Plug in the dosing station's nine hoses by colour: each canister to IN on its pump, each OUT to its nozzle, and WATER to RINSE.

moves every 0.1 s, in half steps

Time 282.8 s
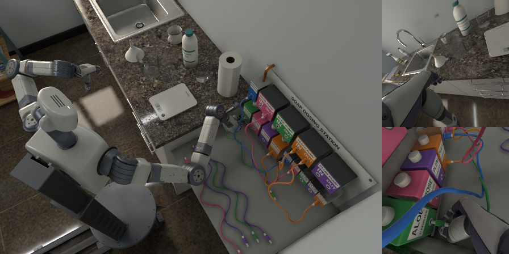C560 R552833446544564563541548422003t515533624i516558625m507544563r490542556l478541551e489814364 L368777473500600500454500411096t515512623i521394624m504394625r487393622l472396602e282757476

R509500505
hold
hold
hold
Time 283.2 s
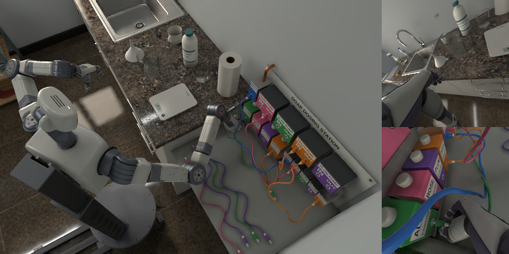C560 R554833447544564563541548422003t515533624i516558625m507544563r490542556l478541551e489814365 L368777473500600500454500411096t515512623i521394624m504394625r487393622l472396602e282757476

hold
hold
hold
R504500504t503525491i505475489m500501500r500501500
R506500508t503526490i505474488
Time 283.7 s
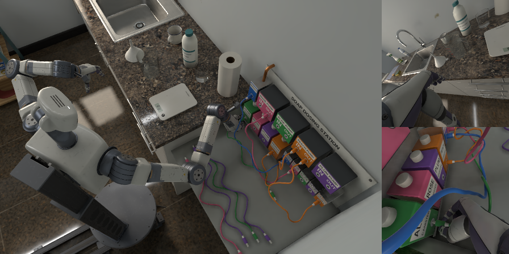C560 R554833447544564563541548422003t515533624i516558625m507544563r490542556l478541551e489814365 L368777473500600500454500411096t515512623i521394624m504394625r487393622l472396602e282757476

R508500512
R509500516i505473487
R509500516
R506500514
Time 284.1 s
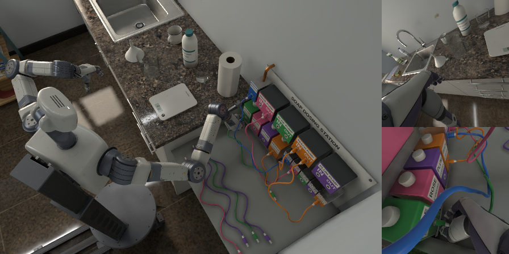C560 R555833448544564562541547422003t514534624i516558626m507545563r490543556l478542551e489813367 L368777472500600500454500411096t515512623i521394624m504394625r487393622l472396602e282757476

hold
hold
hold
R500500500t504524491i505474489r500501499
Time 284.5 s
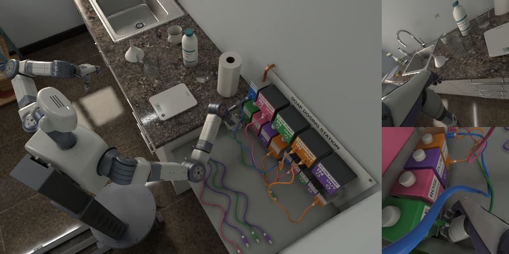C560 R555833448544565562540547422003t514534624i516558626m507545563r490543556l478541551e489813368 L367777472500600500454500411096t515512623i521394624m504394625r487393622l472396602e282757476

R494502492t503522491i504475489
R490502491t503522492i504476490
R485502492
R482498490t502521492i503477490
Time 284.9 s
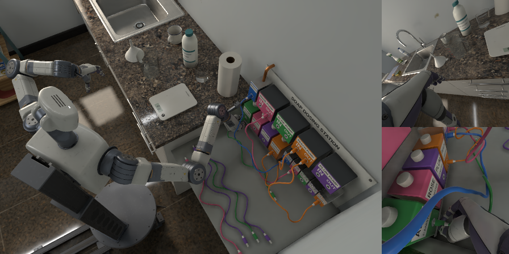C560 R554833447544564563541548422003t515533624i519558626m507545563r490543556l478542551e489814365 L368777473500600500454500411096t515512623i521394624m504394625r487393622l472396602e282757476

R482498490
R490498493
hold
Rt503521493i504478491
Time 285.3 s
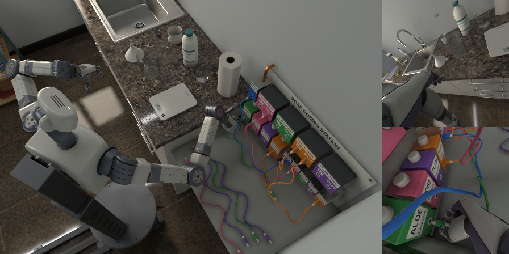C560 R552833446544564563541548422003t514533624i516558626m507545563r490543556l478542551e489815364 L368777473500600500454500411096t515512623i521394624m504394625r487393622l472396602e282757476

hold
hold
hold
hold
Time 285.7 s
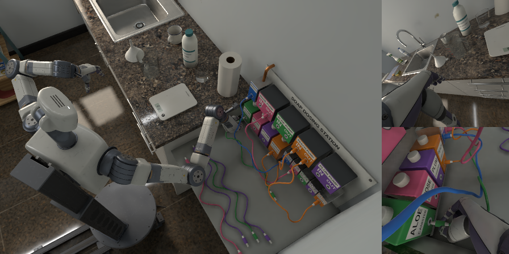C560 R552833446544564563541548422003t513533624i517557626m507545563r490543556l478542551e489815364 L368777473500600500454500411096t515512623i521394624m504394625r487393622l472396602e282757476

R500500500500508500500
R500500500499514501500
R502500504499512501500
R506500505500506500500
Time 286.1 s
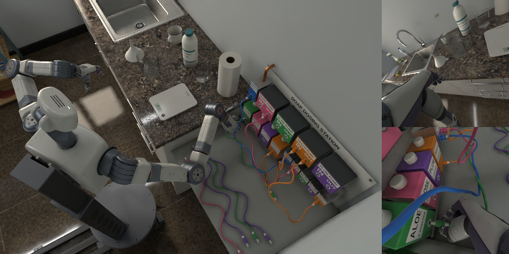C560 R552833446548565559536548420003t513533624i517557626m507545563r490543556l478542551e488815366 L368777473500600500454500411096t515512623i521394624m504394625r487393622l472396602e282757476

R509500505
R509500505
hold
hold
